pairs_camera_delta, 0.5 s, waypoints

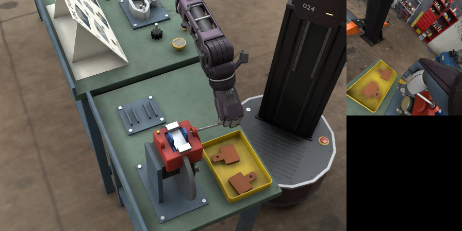R 147 14 1150, -4 51 86, 40 80 -45, 3, tips 13 28 104, 14 50 105, 5 37 58, -9 34 52, -17 33 47. Base. Camera 1952, 0 -59 -81

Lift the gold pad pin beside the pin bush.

position x=-8 y=-7 z=-15 rotation rx=-1.6 ry=+0.5 rz=-0.4 grip=-3 thumb thumb_x=+1 thumb_y=+11 thumb_z=-3 index index_x=+2 index_y=-11 index_z=-4 middle middle_x=+0 middle_y=+0 middle_z=-3 ring ring_x=+0 ring_y=+0 ring_z=-2 little little_x=+0 little_y=+0 little_z=-2 | base forward=+0 left=+0 turn_left=+0.0
